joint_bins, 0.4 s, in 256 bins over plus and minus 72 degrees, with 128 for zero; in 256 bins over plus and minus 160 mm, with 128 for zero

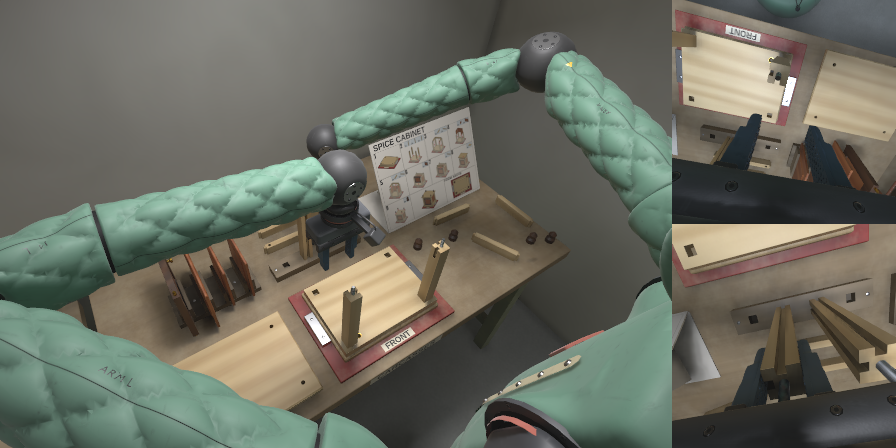R joints 98 25 -116 93 96 -67 64, 812 -42 213, 0 0 -100, -1 100 0, 30. L joints 104 43 -102 134 94 -81 90, 535 95 369, 0 0 -100, -1 100 0, 48. Torso joints 736. Base. Camera 128 357 998, 57 -36 -74, -53 -85 1

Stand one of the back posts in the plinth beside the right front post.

128 128 128 128 128 128 128 0 128 133 127 113 129 127 108 111 129 128 128 128
